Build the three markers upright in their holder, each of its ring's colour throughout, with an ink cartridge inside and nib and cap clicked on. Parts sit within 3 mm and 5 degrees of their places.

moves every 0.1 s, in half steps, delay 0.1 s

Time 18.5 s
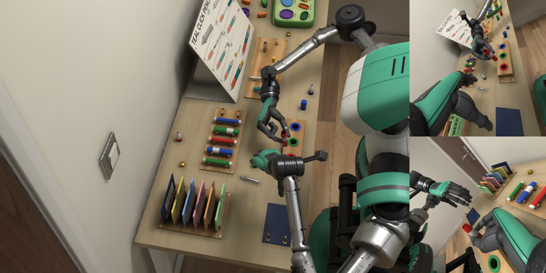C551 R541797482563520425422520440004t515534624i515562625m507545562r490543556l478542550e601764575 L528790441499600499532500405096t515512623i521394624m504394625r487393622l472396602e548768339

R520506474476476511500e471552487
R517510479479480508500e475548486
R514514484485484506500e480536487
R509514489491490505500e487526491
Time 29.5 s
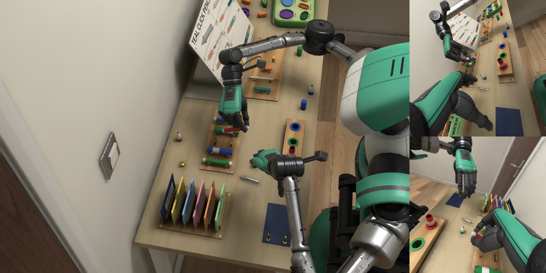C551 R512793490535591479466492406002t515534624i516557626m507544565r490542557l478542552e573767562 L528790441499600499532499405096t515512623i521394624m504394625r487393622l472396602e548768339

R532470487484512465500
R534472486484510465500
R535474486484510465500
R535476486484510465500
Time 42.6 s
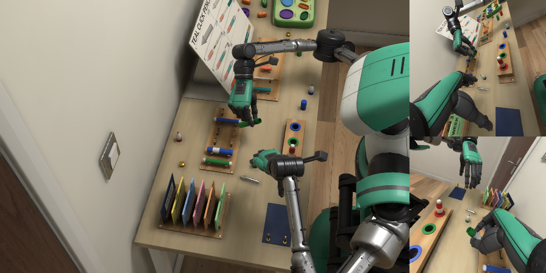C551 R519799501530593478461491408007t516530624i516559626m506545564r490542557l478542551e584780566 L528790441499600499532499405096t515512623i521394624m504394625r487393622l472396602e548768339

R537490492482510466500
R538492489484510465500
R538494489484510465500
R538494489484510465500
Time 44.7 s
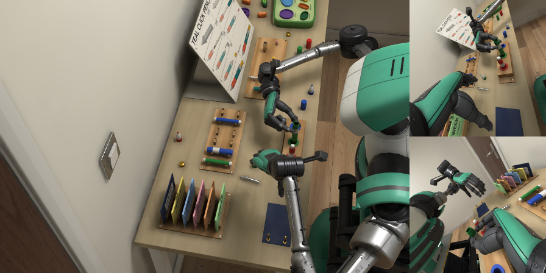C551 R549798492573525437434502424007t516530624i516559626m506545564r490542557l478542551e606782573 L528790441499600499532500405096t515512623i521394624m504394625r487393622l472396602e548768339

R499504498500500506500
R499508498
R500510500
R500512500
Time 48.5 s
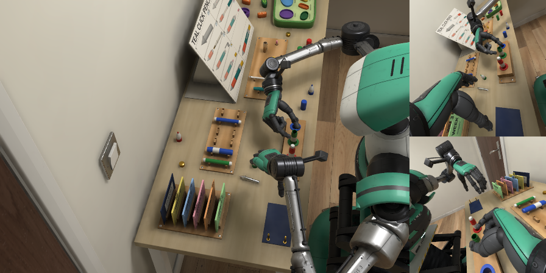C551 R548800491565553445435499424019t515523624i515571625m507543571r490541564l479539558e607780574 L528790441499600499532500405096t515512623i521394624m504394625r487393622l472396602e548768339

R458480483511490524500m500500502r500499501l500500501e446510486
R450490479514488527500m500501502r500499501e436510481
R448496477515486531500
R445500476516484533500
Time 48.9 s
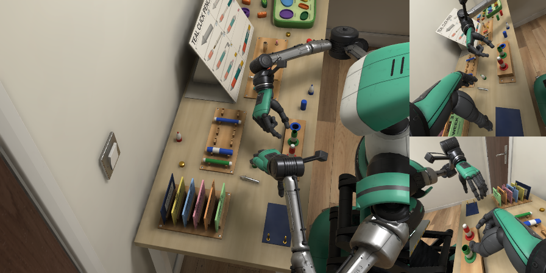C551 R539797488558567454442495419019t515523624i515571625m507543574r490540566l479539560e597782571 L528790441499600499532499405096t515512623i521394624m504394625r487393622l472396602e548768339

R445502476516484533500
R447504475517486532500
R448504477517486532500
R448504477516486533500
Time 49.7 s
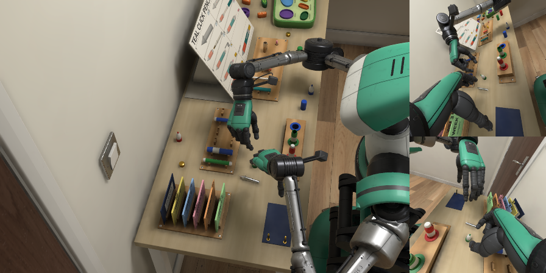C551 R516800480528594482464493407020t515523624i515571625m507544574r490540566l479539560e574783559 L528790441499600499532499405096t515512623i521394624m504394625r487393622l472396602e548768339

R450514477516486533500
R452516478516486533500
R455520480515486531500e475492478
R460522482514488529500e481492483
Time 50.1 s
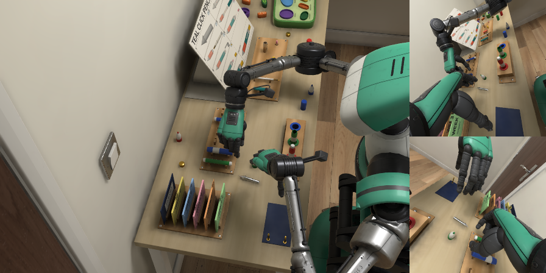C551 R505804476507600495475497403020t515523624i515571625m507544574r490540566l479539560e567782553 L528790441499600499532499405096t515512623i521394624m504394625r487393622l472396602e548768339

R469524486511490524500
R479522491507494517500
R488516495505496509500
R495510497
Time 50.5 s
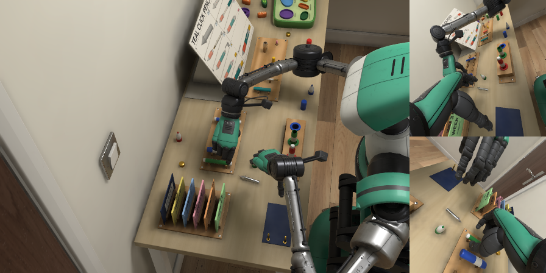C551 R498808473492600502481500402020t515523624i515571625m507544574r490540566l479539560e564782550 L528790441499600499532499405096t515512623i521394624m504394625r487393622l472396602e548768339

hold
hold
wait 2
R501514502498502501500t500503500i500496500
R501530502t500505500i500495500
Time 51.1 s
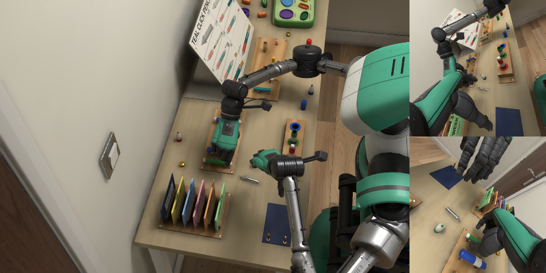C551 R498809473491600503482501402020t515523624i515571625m507544574r490540566l479539560e564782550 L528790441499600499532500405096t515512623i521394624m504394625r487393622l472396602e548768339

R501538502i500495500
R500530500t500504500i500494500
R500520500t500504500i500494500
R500512500t500504500i501494500
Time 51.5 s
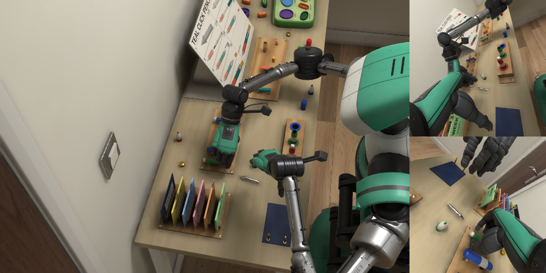C551 R498816473491600502481500402012t515527624i515566626m507544574r490540566l479539560e565785550 L528790441499600499532499405096t515512623i521394624m504394625r487393622l472396602e548768339

Rt500504500i501494500
Rt500504500i501494500
Rt500504500i501494500
Rt500504500i500499499
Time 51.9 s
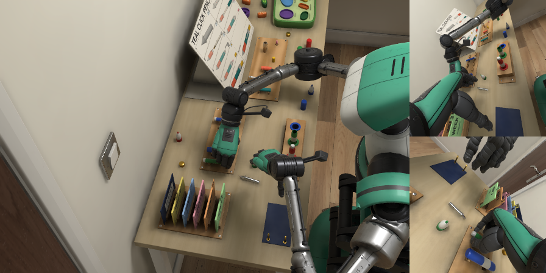C551 R498817473491600502481500402004t515532624i516559626m507544574r490540566l479539560e566786550 L528790441499600499532500405096t515512623i521394624m504394625r487393622l472396602e548768339

Rt500501500i500496499
Rt500506498i501490497m500500499r500500499l500500499
Rt501512496i503484495m500500497r500500497l501500497
Rt501515495i503481493
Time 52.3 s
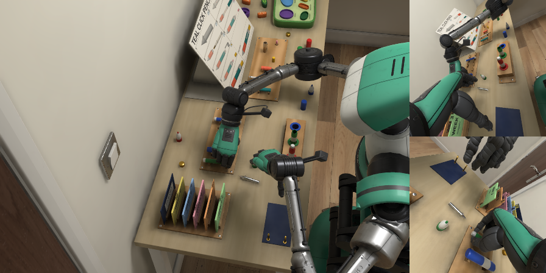C551 R498817473491600502481500402002t515534625i516558626m507544574r490540566l479539560e565786550 L528790441499600499532500405096t515512623i521394624m504394625r487393622l472396602e548768339

Rm500500497r500500497
Rt501510497i502487495m500500497r500500497l501500497
Rt501511496i502486495m500500497
R501496502t502514495i503484494m500500497r500500497
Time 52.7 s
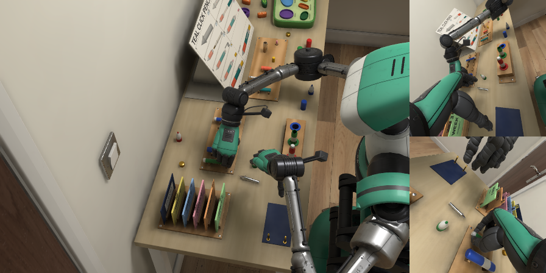C551 R498817473491600502481500402001t515534624i516557626m507544570r490540562l479539556e565786550 L528790441499600499532500405096t515512623i521394624m504394625r487393622l472396602e548768339

R501488502i503483493m500500497r500500497l500500498
R501476502499500498500m500500497l500500498
R502464499497502497500t501510497i502488496m500500497r500501497
R506454500495502491500t500506498i501493498m500500497l500501499
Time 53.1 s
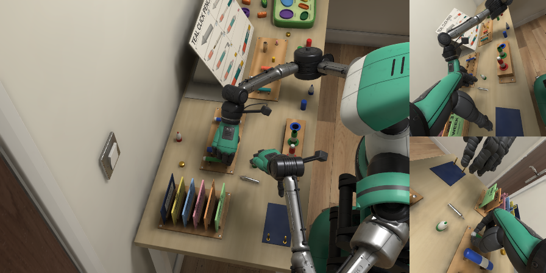C551 R498814474492600501481500402001t515534624i516556626m507544566r490540559l479539553e565785550 L528790441499600499532499405096t515512623i521394624m504394625r487393622l472396602e548768339

R511448503492504486500t500507498m500501498
R515448508490506478500r499502499
R520450511486508471500l500501500
R523454514484510467500e499486504
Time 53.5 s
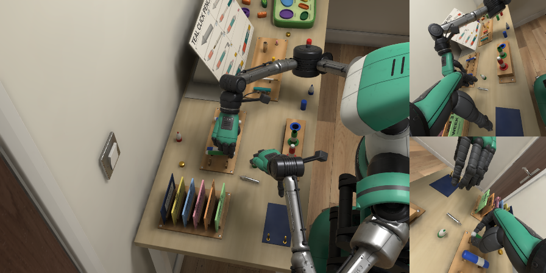C551 R501804474504600496477496403003t515533624i516557626m507545564r490541557l479540552e564782550 L528790441499600499532500405096t515512623i521394624m504394625r487393622l472396602e548768339

R527456515484510465500e502488508
R529458515484510465500e507492509
R531460514482508466500e509500510
R533462515482508466500
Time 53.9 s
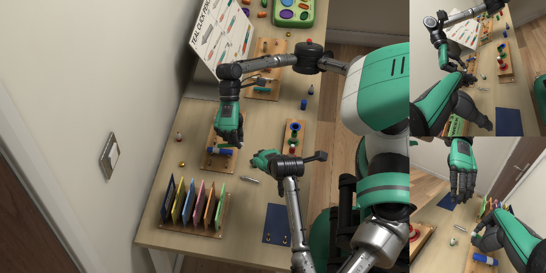C551 R507795477526595483469492405003t515533624i516557626m507545564r490542557l478541552e565780552 L528790441499600499532500405096t515512623i521394624m504394625r487393622l472396602e548768339

R536466517484510465500
R536468519484510465500
R538470518484510465500
R541474520484510465500t501508498i501492497
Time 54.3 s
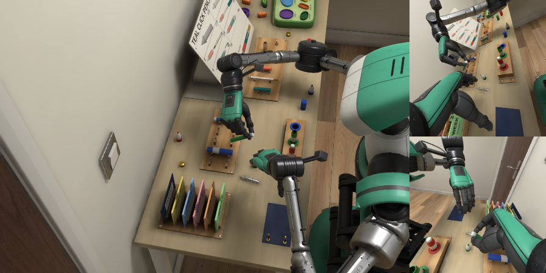C551 R515788480546584470460489409003t515533624i516557626m507545564r490542557l478541552e568781554 L528790441499600499532500405096t515512623i521394624m504394625r487393622l472396602e548768339

R543474519482508466500t501507498
R543476519482508466500t501508498
R543478519484510465500i501493498
R545480519484510465500
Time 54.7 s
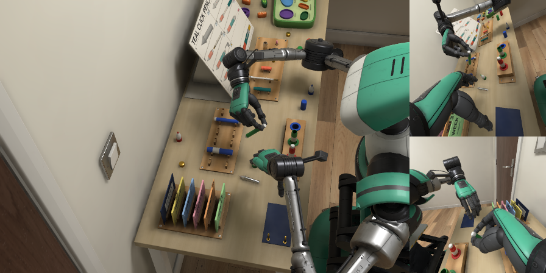C551 R524782483562566458452489413003t515533624i516557626m507545564r490542557l478541552e574783559 L528790441499600499532500405096t515512623i521394624m504394625r487393622l472396602e548768339

R547482520482510466500e550504530
R547484520482508466500i501491497
R547486520484508465500
R549490519484508465500t501507498i501492497
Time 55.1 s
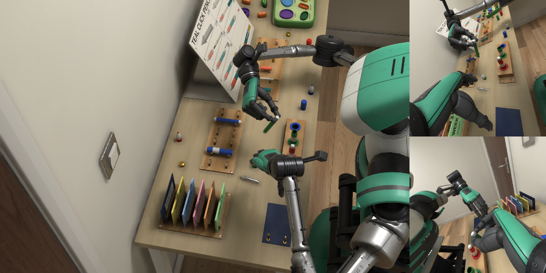C551 R534778487572545447444492418002t515534624i516557626m507545564r490542557l478541552e584785565 L528790441499600499532500405096t515512623i521394624m504394625r487393622l472396602e548768339

R549492519482510466500t501508498i501492497
R549496519483510468500
R545500519486508471500
R537506514489506476500
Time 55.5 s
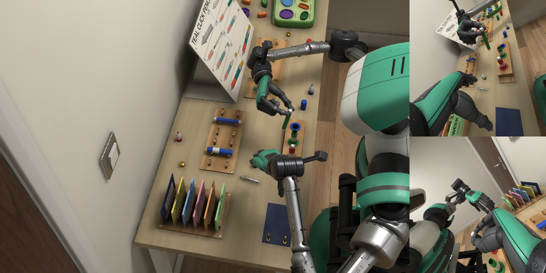C551 R544776490575520437437497423003t515533624i516557626m507545564r490542557l478541552e597785570 L528790441499600499532500405096t515512623i521394624m504394625r487393622l472396602e548768339

R527512509491504482500i501493498e540500508
R516516506495502489500e523508502
R507514504
R502510501
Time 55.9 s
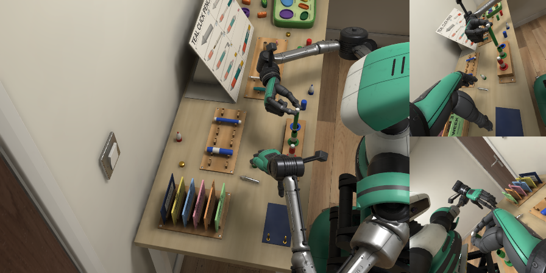C551 R549778492575509435434500425002t515534624i516557626m507545564r490542557l478541552e606784572 L528790441499600499532500405096t515512623i521394624m504394625r487393622l472396602e548768339

hold
hold
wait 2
R499504498501500498500
R499508498505500496500
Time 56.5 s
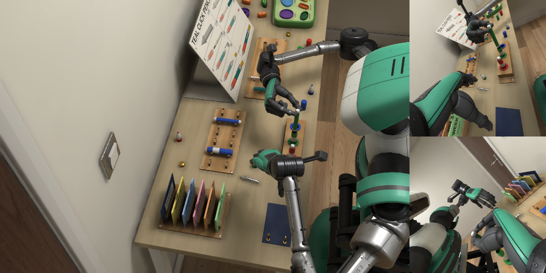C551 R549778492575509435434500424002t515534624i516557626m507545564r490542557l478541552e606784572 L528790441499600499532500405096t515512623i521394624m504394625r487393622l472396602e548768339

R499512498
R500512500
R500512500
R502512499
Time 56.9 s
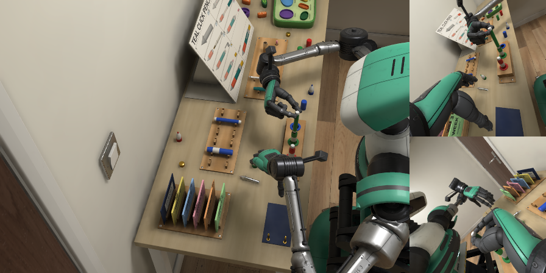C551 R549781492575509435435503424002t515534624i516557626m507545564r490542557l478541552e606785572 L528790441499600499532500405096t515512623i521394624m504394625r487393622l472396602e548768339

R502510499
hold
hold
R500500500
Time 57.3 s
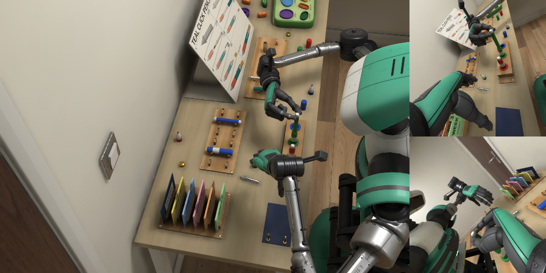C551 R549783492575509435435503424002t515534624i516557626m507545564r490542557l478541552e606785572 L528790441499600499532500405096t515512623i521394624m504394625r487393622l472396602e548768339

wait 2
R500506500
R500518500
R500534500502500499500
R500546500
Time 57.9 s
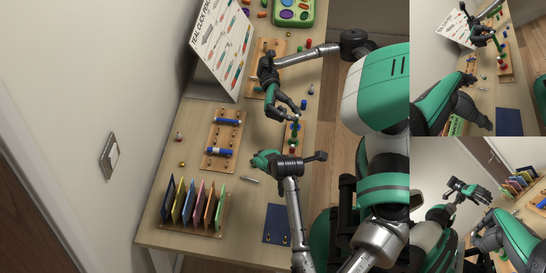C551 R549785492575509435435503424002t515534624i516557626m507545564r490542557l478541552e606786572 L528790441499600499532500405096t515512623i521394624m504394625r487393622l472396602e548768339

R500552500
R500554500
R500550500
R500542500
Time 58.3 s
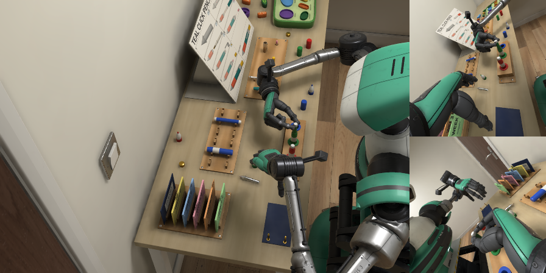C551 R548796492575509435435504425002t515534624i516557626m507545564r490542557l478541552e606789571 L528790441499600499532500405096t515512623i521394624m504394625r487393622l472396602e548768339

R500530500
R500518500
R502508499
hold
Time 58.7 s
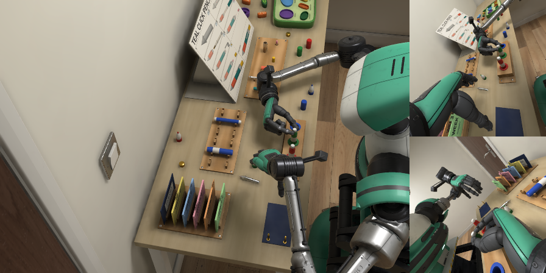C551 R548801492575509435435504424002t516534624i516557626m507545564r490542557l478541552e606791570 L528790441499600499532500405096t515512623i521394624m504394625r487393622l472396602e548768339

Ri501491497
Rt500510497i502489497l500501499
Rt500512496i502488496m500500499r500501499
Rt500508498i501492498
R500500500t500502499i500499499m500500501r500499500l500499501
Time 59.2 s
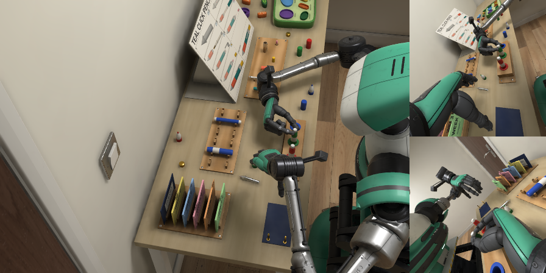C551 R549801492575509435435503424002t516534624i516557626m507545564r490542557l478542551e606791570 L528790441499600499532500405096t515512623i521394624m504394625r487393622l472396602e548768339

Rt500499500i500501500m500500501r500499501
Rt500498500i500502500
R500498500t500498500i500502500
Rt500497500i500503500
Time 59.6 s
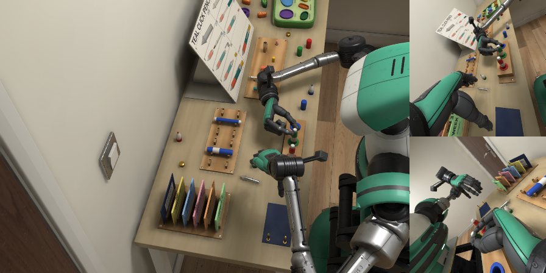C551 R548801492575509435435504424005t516532624i516558626m507545564r490542557l478541552e606791570 L528790441499600499532499405096t515512623i521394624m504394625r487393622l472396602e548768339

Rt499494500i499508499m500500502r500500502l501500501
Rt499496500i499507499m500498504
Rt499499500i499505500m500499503r500499506l501497503
Rt499500500m500498505l501499505
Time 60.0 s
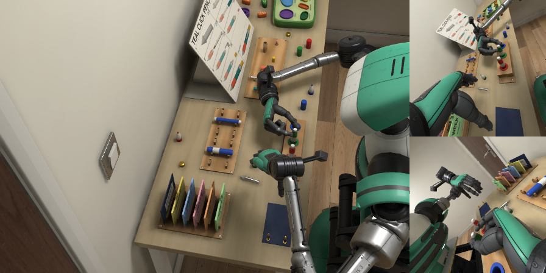C551 R548801492575509435435504425012t516527624i515565625m507545566r490542559l478541553e606791570 L528790441499600499532500405096t515512623i521394624m504394625r487393622l472396602e548768339

R500494500t500495500i500506500r500500504
R500488500t500493500i500506500m499499504r500500502
R498478501502502499500t500494500r500500502l500500502
R496472501505506496500m500500502e503478510
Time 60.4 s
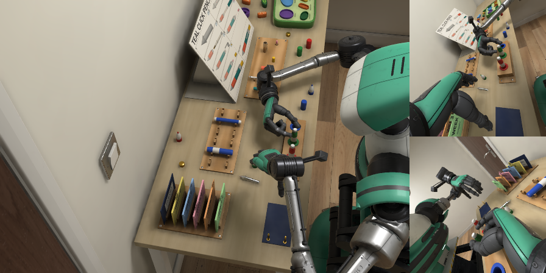C551 R548800492575509435435504425018t515524624i515570625m507543571r490541564l479540558e606791570 L528790441499600499532500405096t515512623i521394624m504394625r487393622l472396602e548768339

R490470501511510495500m500501502e506470513
R484476500515516494500r500499501
R477484500520520490500
R473492501523524487500
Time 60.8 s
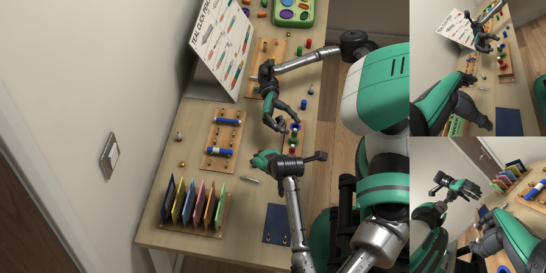C551 R546795492571512431430511429022t515521624i515573626m506543573r490541565l478539559e607786572 L528790441499600499532499405096t515512623i521394624m504394625r487393622l472396602e548768339

R471496500526526489500m500500501
R471500500528528488500
R471500500528528488500
R471498500525528487500
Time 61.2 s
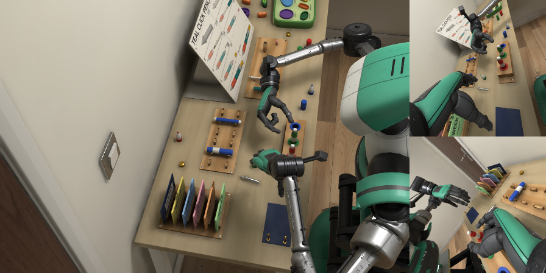C551 R540794491560519422421528446022t515521624i515573626m506543574r490540566l478539559e609780574 L528790441499600499532499405096t515512623i521394624m504394625r487393622l472396602e548768339

R470498498526528489500
R470500498528528488500
R470500498528528488500
R470500498528528488500
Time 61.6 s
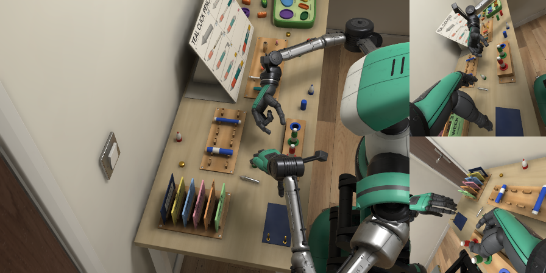C551 R533795491546530417415543469022t515521624i515573626m506543574r490540566l478539559e609776575 L528790441499600499532499405096t515512623i521394624m504394625r487393622l472396602e548768339

R470498498526528489500
R472500497525528487500
R472500496527528486500
R470500496528528488500
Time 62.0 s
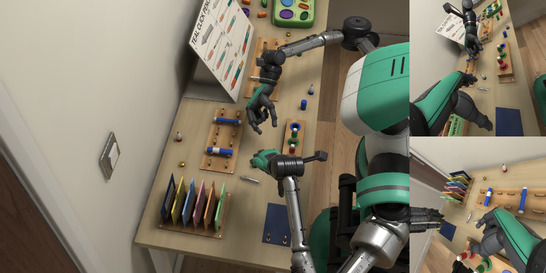C551 R527795491533542416416554494022t515521624i515573626m506543574r490540566l478539559e606775574 L528790441499600499532499405096t515512623i521394624m504394625r487393622l472396602e548768339

R470500496528528488500
R472502496525528487500
R472502496527526486500
R470502496528526488500
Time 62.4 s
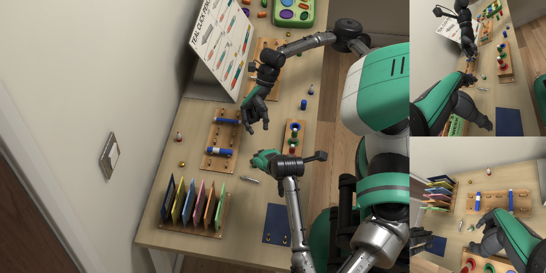C551 R521796490522556420423560521022t515521624i515573626m506543574r490540566l478539559e597775573 L528790441499600499532499405096t515512623i521394624m504394625r487393622l472396602e548768339

R470502496528528488500
R469502494526528489500
R471502494525528487500
R471502494527528486500e434482467
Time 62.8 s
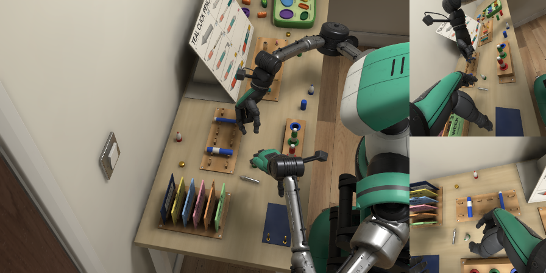C551 R514797490513569428434560546022t515521624i515573626m506543574r490540566l478539559e585775568 L528790441499600499532499405096t515512623i521394624m504394625r487393622l472396602e548768339

R469504494528528488500
R469504494528526488500
R471506494527526486500
R469506494527526486500e441474454
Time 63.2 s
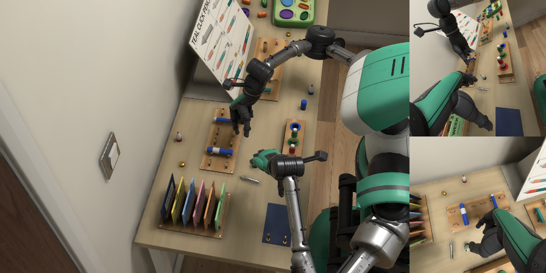C551 R508799489507580441450554568022t515521624i515573626m506543574r490540566l478539559e572772561 L528790441499600499532499405096t515512623i521394624m504394625r487393622l472396602e548768339

R469506492528528488500e448458454
R469506492528528488500e452444453
R471506494528526488500e454438448
R471508494528526488500e457442444
